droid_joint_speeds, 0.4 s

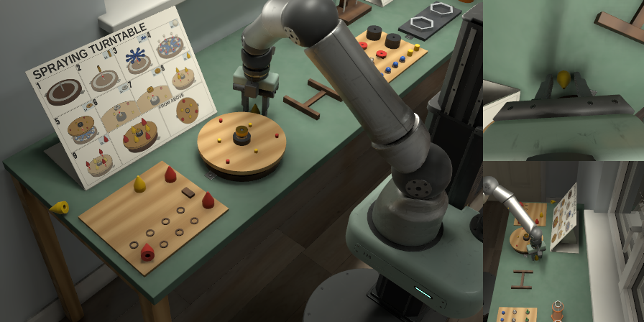R joints 65 39 -42 106 34 49 33, -21 -500 17, 0 0 -100, -39 92 0, 42. Torso joints 357. Camera 882 282 978, -53 -49 -69, -68 73 1

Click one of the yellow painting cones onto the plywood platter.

[-0.01, 0.00, 0.00, 0.00, 0.00, -0.01, 0.00, 1.00, 0.000]
